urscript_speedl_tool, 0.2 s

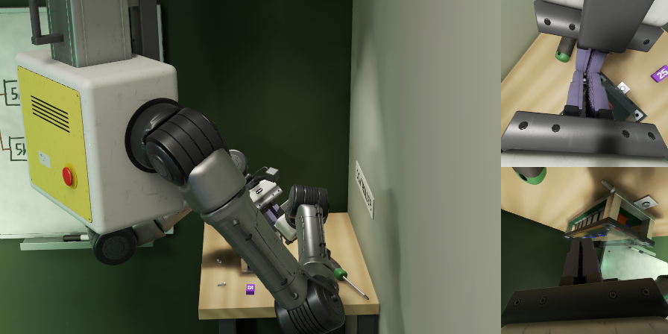R 76 786 1693, -19 72 67, -73 35 -58, 2. L 51 768 1713, 61 71 -35, -74 35 -58, 8. Base. Camera 884, -1 34 94, 100 2 0

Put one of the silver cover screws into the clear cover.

speedl(in_tool([0.000, 0.000, 0.000, -0.03, -0.01, -0.03]), a=5) # right
rq_move(213) # right
speedl(in_tool([0.000, 0.000, 0.000, 0.00, 0.00, 0.00]), a=5) # left
rq_move(255) # left
set_base([0.000, 0.000, 0.00])
